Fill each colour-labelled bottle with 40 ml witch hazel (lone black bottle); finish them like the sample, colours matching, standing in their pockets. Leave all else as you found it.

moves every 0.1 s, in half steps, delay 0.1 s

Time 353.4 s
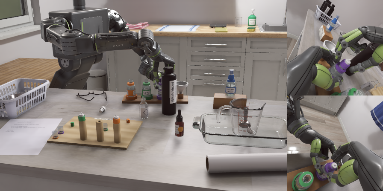C519 R517604601500600508579495561034t515522624i524571625m506572625r490540566l479539560e426560587 L518616604483526405402501518032t515477624i525430626m506429625r490458556l478459551e506610729

hold
hold
R497498504490500499500t500504500i500496500m500496500
R495498509484502498500t500505500
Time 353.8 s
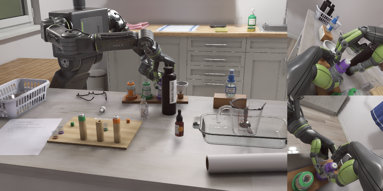C519 R517604601500600508579495561034t515522624i524571625m506572625r490540566l479539560e426560587 L518616604483526405402501518032t515477624i525430626m506429625r490458556l478459551e506610729

R495498507488502497500i500496500m500496500
Rt500504500i500496500m500496500
R500498502500502500500t500504500i500496500m500496500
R500498504500504500500t500504500i500496500m500496500
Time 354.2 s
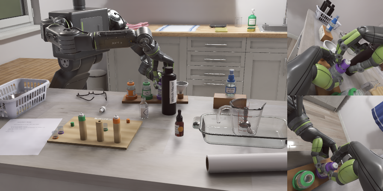C519 R516604601501600500580499561024t515527624i524567625m506567625r490540566l479539560e424559586 L518616605483526405402501518032t515477624i525430626m506429625r490458556l478459551e506610729

R499498504500512500500t500504500i500496500m500496500
R498498502500526500500t500499500i500496500m500496500
R498498502500546500500i500495500m500501500
R498498502500564500500i500495500m500501500
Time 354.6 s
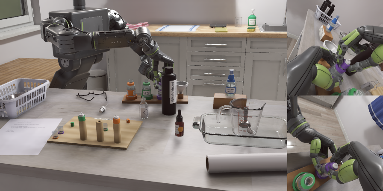C519 R516604601500600500584499555018t515530625i524562625m506563625r490540566l479539560e422558585 L518616605483526405402501518032t515477624i525430626m506429625r490458556l478459551e506610729

R498498502500572500500i500495500
R499498504500576500500t501505499i499499499m500498499e492478497
R499498504500578500500t501512497i498496498m500494498r500500498l500501498
R500498502498582500500t502519494i498494497m499490496r500500497l500500497
